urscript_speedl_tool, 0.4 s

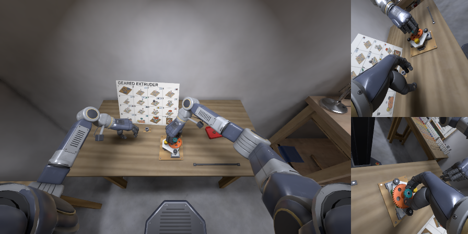R -3 634 356, 1 100 0, -79 1 -61, 23, tips 14 27 124, 24 66 125, 7 65 125, -10 40 63, -21 39 57. L -258 606 365, 0 100 0, -94 0 -35, 39, tips 15 -20 124, 24 -74 125, 6 -73 125, -10 -40 66, -22 -39 60. Base. Head 0 50. Camera 733, 0 77 64, 100 0 0

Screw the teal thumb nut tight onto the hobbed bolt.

speedl(in_tool([-0.003, -0.001, -0.001, 0.01, 0.01, 1.99]), a=5) # right
rq_move(236) # right
set_thumb([0.000, 0.000, 0.000]) # right
set_index([0.000, 0.000, 0.000]) # right
set_middle([-0.001, -0.003, -0.001]) # right
set_ring([0.000, 0.000, -0.011]) # right
set_little([0.000, 0.002, -0.008]) # right
speedl(in_tool([0.000, 0.000, 0.000, 0.00, 0.00, 0.00]), a=5) # left
rq_move(152) # left
set_thumb([0.000, 0.000, 0.000]) # left
set_index([0.000, 0.000, 0.000]) # left
set_middle([0.000, 0.000, 0.000]) # left
set_ring([0.000, 0.000, 0.000]) # left
set_little([0.000, 0.000, 0.000]) # left
set_base([0.000, 0.000, 0.000])
set_head([0.00, 0.00])
